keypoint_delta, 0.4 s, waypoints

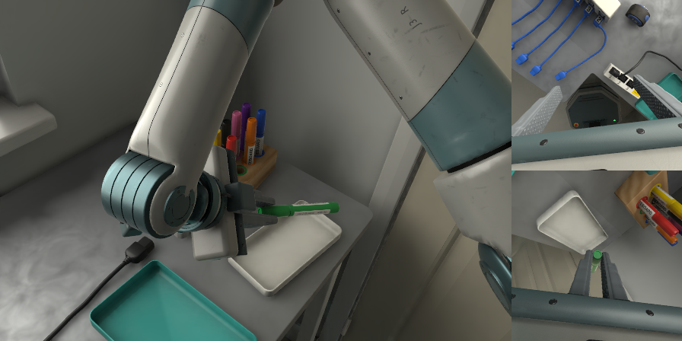R 54 485 436, 50 67 55, -18 -54 82, 16. L -211 316 4, 0 100 0, -21 0 98, 128. Camera 611, 5 68 73, 100 -8 0

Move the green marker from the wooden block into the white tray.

R499552489512478512502508486 L500500500500500500500500500
